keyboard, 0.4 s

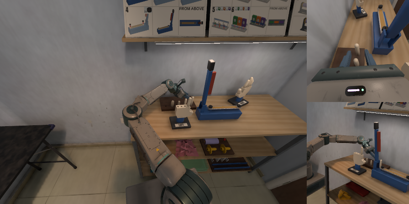R 277 570 723, 80 57 17, 21 0 -98, 41. Base. Camera 705, 0 66 75, 100 0 0

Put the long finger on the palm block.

> d11 f11 w5
